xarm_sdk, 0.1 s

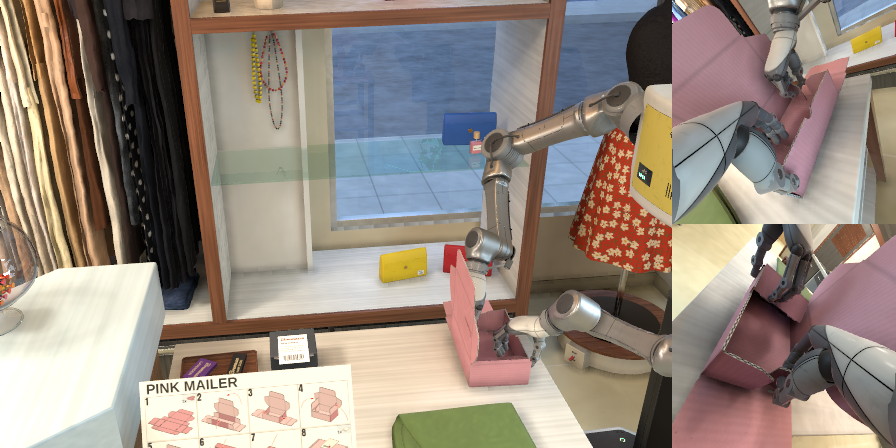R 518 -116 35, 14 -1 -99, 37 93 4, 0, tips 18 41 121, 20 54 122, 7 49 66, -11 47 60. L 450 61 62, 7 -6 -100, -69 71 -10, 58, tips 13 -14 134, 25 -88 136, 6 -89 135, -11 -88 132. Base. Camera 1058 1336 1118, -11 -89 -45, -99 13 -3
right.set_servo_cartesian([518.4, -116.1, 34.7, 177.7, 7.9, 157.7])
right.set_gripper_position(0)
right.move_thumb(18.1, 40.6, 121.3)
right.move_index(20.3, 54.3, 122.0)
right.move_middle(7.1, 49.4, 66.2)
right.move_ring(-10.8, 47.1, 60.1)
left.set_servo_cartesian([450.4, 61.0, 62.4, -174.5, 0.3, -135.8])
left.set_gripper_position(477)
left.move_thumb(12.6, -14.2, 134.3)
left.move_index(24.6, -88.3, 135.5)
left.move_middle(6.1, -88.8, 135.0)
left.move_ring(-11.2, -88.5, 131.6)
base.move(0.0, 0.0, 0.0)

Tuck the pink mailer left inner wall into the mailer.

right.set_servo_cartesian([517.7, -116.9, 26.6, 177.5, 7.6, 157.8])
right.move_thumb(21.1, 68.6, 107.2)
right.move_index(25.3, 30.6, 104.0)
right.move_middle(7.1, 48.7, 67.8)
right.move_ring(-10.8, 46.5, 60.5)
left.set_servo_cartesian([449.7, 72.5, 51.6, -181.5, 0.2, -141.3])
left.set_gripper_position(484)
left.move_thumb(11.5, -13.8, 134.3)
left.move_index(24.4, -88.5, 135.6)
left.move_middle(6.2, -89.0, 135.1)
left.move_ring(-11.2, -85.5, 131.7)
